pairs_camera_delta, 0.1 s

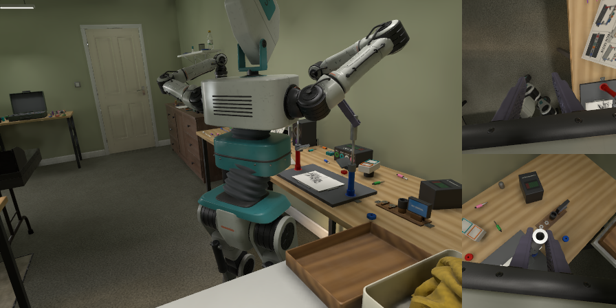R 500 -125 1174, 58 82 -2, -45 29 -85, 24. L -39 -238 1586, 7 95 29, 92 -17 35, 52. Base. Camera 576, -7 -95 -29

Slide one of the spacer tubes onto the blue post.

R: position x=+1 y=+24 z=+8 rotation rx=-0.1 ry=-0.1 rz=+0.2 grip=-23 | L: position x=+0 y=+0 z=+0 | base forward=+0 left=+0 turn_left=+0.0
